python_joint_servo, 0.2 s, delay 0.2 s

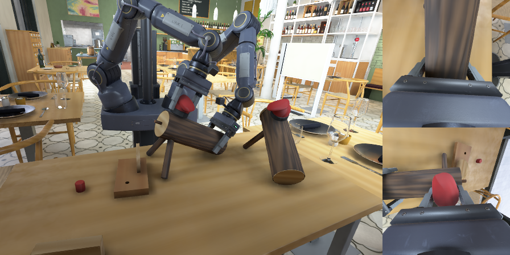R joints -48 54 -10 72 -29 84 42, 464 37 994, 8 -43 -90, 14 -89 44, 57. L joints 22 39 9 108 25 35 60, 447 156 848, 9 -63 -77, -99 -13 0, 90. Torso joints 505. Base. Camera 1088 -157 1188, -87 32 -36, 33 94 5
right.servo_j([-0.846, 0.947, -0.169, 1.253, -0.500, 1.464, 0.730])
right.gripper.move(0.057)
left.servo_j([0.387, 0.688, 0.155, 1.893, 0.442, 0.617, 1.054])
left.gripper.move(0.090)
torso.move(0.505)
base.move(0.000, 0.000, 0.000)

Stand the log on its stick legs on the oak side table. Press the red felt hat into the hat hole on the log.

right.servo_j([-0.850, 0.941, -0.168, 1.246, -0.494, 1.476, 0.727])
right.gripper.move(0.047)
left.servo_j([0.391, 0.683, 0.156, 1.896, 0.442, 0.622, 1.051])
left.gripper.move(0.080)
